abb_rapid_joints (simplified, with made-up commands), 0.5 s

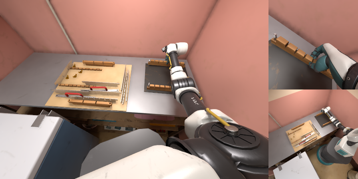R joints 50 29 47 16 -60 6, 629 -537 64, 3 1 -100, 91 -41 3, 13, tips 15 32 124, 23 60 125, 6 60 126, -10 43 56, -22 41 51. Torso joints 358. Base. Head -19 53. Camera 77 -30 609, 54 -20 -81, -33 -94 1
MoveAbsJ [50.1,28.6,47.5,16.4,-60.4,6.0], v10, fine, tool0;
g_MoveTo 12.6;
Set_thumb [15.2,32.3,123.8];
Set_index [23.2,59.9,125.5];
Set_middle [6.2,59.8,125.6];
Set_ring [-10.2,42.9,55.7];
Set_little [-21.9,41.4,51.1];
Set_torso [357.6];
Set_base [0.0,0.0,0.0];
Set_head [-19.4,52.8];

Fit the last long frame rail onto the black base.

MoveAbsJ [50.2,27.9,44.5,16.1,-57.5,5.5], v40, fine, tool0;
g_MoveTo 0.0;
Set_thumb [17.4,50.0,117.2];
Set_index [21.8,50.2,122.1];
Set_middle [5.8,51.6,122.2];
Set_ring [-10.6,42.4,55.9];
Set_little [-21.2,40.5,51.9];
